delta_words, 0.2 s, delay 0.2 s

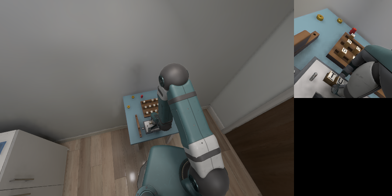R 45 861 356, -9 100 -2, -23 0 97, 5, tips 16 33 124, 15 60 126, 7 45 63. Base. Head 14 56. Camera 899, 0 83 56, 100 0 0

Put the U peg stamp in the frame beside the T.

R right 0 tipaway 0 open 7t500494500i500506500m500500500
